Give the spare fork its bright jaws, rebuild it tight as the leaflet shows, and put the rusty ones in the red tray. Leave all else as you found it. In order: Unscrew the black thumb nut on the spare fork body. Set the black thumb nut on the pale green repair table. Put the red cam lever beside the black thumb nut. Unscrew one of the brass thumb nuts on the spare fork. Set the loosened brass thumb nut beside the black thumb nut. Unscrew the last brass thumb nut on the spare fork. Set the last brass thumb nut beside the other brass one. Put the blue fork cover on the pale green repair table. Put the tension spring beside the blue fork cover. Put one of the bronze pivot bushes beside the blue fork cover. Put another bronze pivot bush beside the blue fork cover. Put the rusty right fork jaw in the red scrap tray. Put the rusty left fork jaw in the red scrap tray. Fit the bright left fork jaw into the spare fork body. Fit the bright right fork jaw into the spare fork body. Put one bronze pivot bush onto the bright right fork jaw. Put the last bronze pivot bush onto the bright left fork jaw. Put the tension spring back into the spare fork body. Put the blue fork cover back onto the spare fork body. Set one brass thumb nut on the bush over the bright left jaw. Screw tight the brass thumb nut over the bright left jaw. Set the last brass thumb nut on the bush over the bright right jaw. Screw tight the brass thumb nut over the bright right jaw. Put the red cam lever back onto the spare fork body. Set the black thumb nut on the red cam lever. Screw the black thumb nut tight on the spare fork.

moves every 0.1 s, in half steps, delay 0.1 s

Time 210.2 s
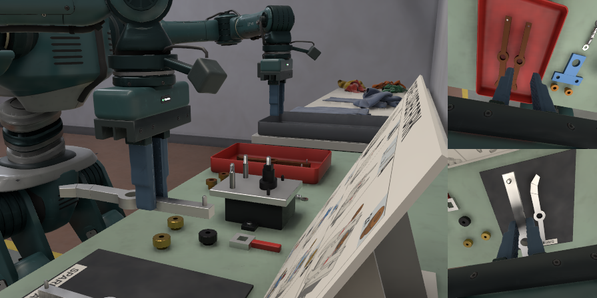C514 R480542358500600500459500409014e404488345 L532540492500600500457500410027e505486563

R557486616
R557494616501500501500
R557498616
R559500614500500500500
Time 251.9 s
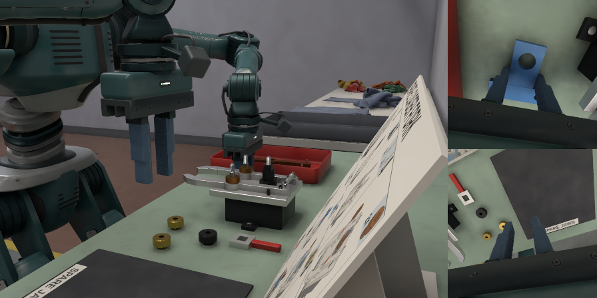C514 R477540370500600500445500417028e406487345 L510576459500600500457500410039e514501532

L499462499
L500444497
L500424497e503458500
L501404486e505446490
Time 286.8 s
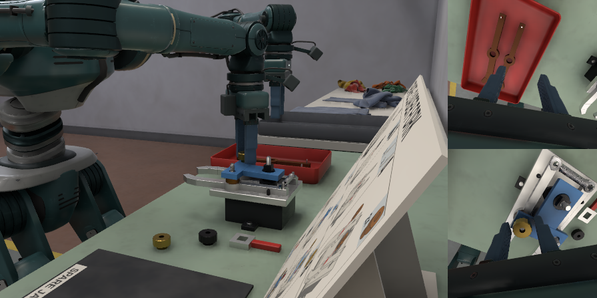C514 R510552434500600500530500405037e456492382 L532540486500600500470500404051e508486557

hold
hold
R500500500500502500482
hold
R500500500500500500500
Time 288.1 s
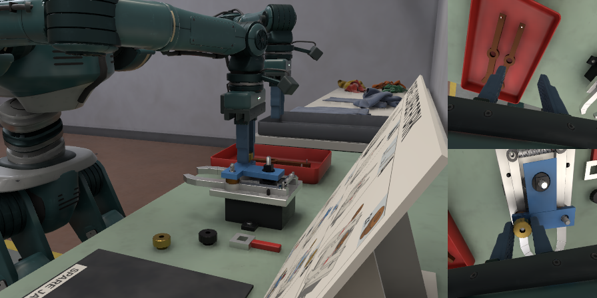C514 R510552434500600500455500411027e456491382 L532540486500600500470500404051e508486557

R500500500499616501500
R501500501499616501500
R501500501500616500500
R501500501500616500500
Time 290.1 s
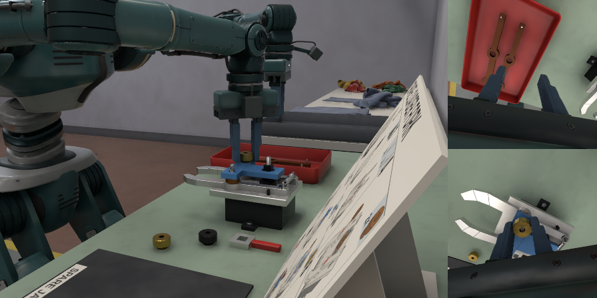C514 R510552434500600500597500525027e456491382 L532540486500600500470500404051e508486557

R501500501500504500515
hold
hold
hold
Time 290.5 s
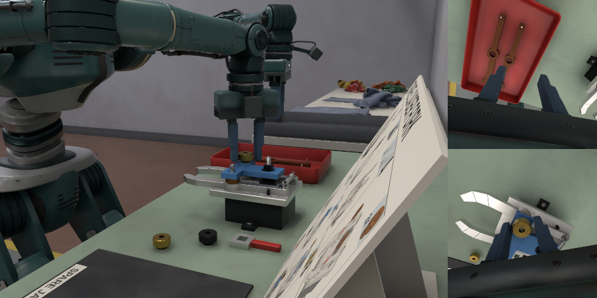C514 R510552434500600500597500524040e456491382 L532540486500600500470500404051e508486557

R499496499
R500474500
R497452497500496500500
R481450479500474500500
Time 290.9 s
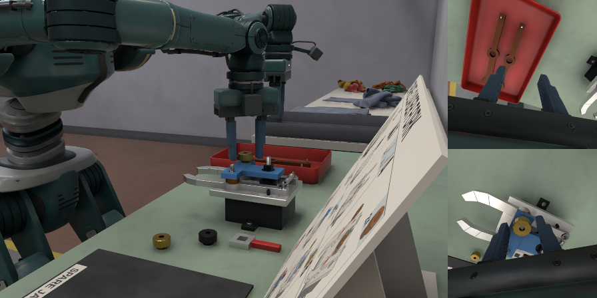C514 R510550434500600500597500523042e456490382 L532540486500600500470500404051e508486557

R462462459500448500500
R445476440501424501500
R431488425501406501500
R424496417500398500500
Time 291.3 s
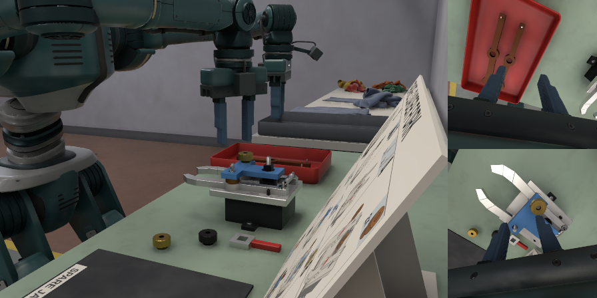C514 R503541426500600500583500556042e450486373 L532540486500600500470500404051e508486557

R423502416500398500500
R424516417501398501500
R427532420501398501500
R438556432500398500500e418522455
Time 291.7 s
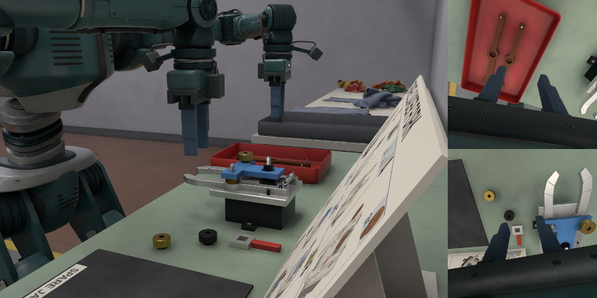C514 R486542407500600500521500598042e431487356 L532540486500600500470500404051e508486557

R450574445500398500500e436524472
R468580465500398500500
R482578481500400500500
R492564491500414500500
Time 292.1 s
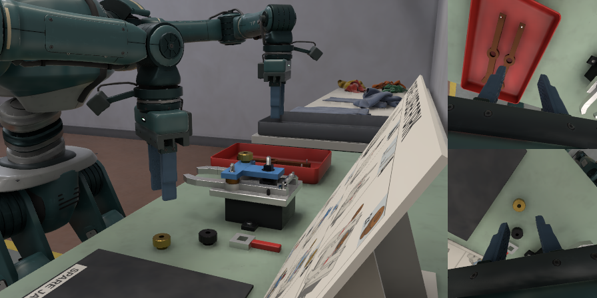C514 R476556395500600500447500585042e417493349 L532540486500600500470500404051e508486557

R497546497500434500500
R499524499500462500500
hold
hold
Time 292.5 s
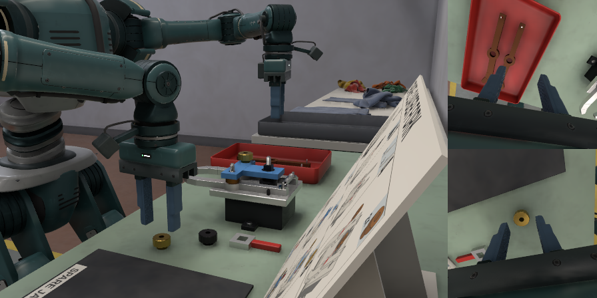C514 R474567394500600500413500549042e416498349 L532540486500600500470500404051e508486557

hold
hold
R501508499
R501518499
R500526500
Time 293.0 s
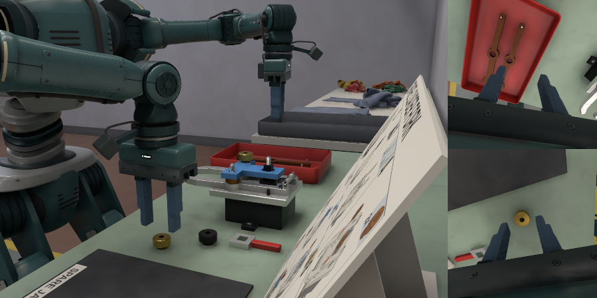C514 R474568394500600500413500548042e416498349 L532540486500600500470500404051e508486557

R500530500
R500528500
R500520500
R500510500
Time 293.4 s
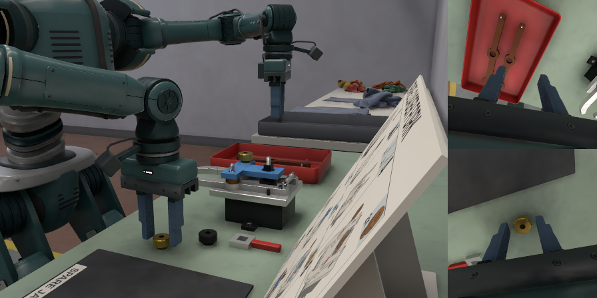C514 R475574394500600500413500548042e417500349 L532540486500600500470500404051e508486557

hold
hold
R500500500500500500478
hold
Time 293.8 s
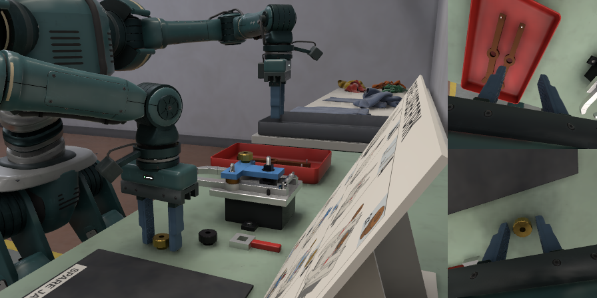C514 R474575394500600500413500548042e417501349 L532540486500600500470500404051e508486557

hold
hold
R500498500
R500488500
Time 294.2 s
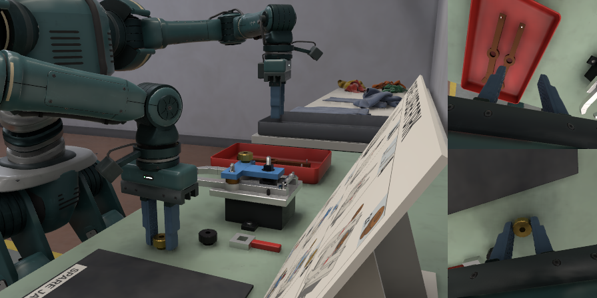C514 R474575394500600500413500548027e417501349 L532540486500600500470500404051e508486557

R500478500500500500490e497486497
R500468500e496480496
R500460500500496500500e496478496
R503448500500474500500
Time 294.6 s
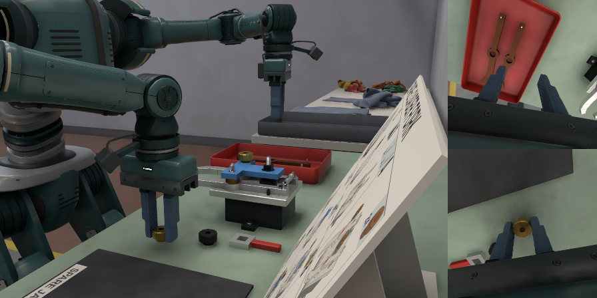C514 R474571394500600500412500548027e417499349 L532540486500600500470500404051e508486557

R503438503500448500500
R507424507500424500500
R515414513500406500500
R529416525500398500500
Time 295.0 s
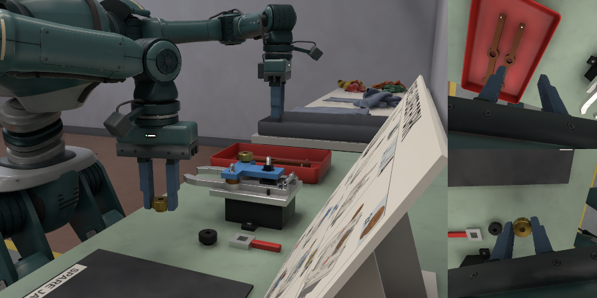C514 R475557394500600500401500515027e417493349 L532540486500600500470500404051e508486557

R544424536500398500500e551462523
R559446549500398500500e572472537
R568468560500398500500e581484547
R572490564500398500500e581498553
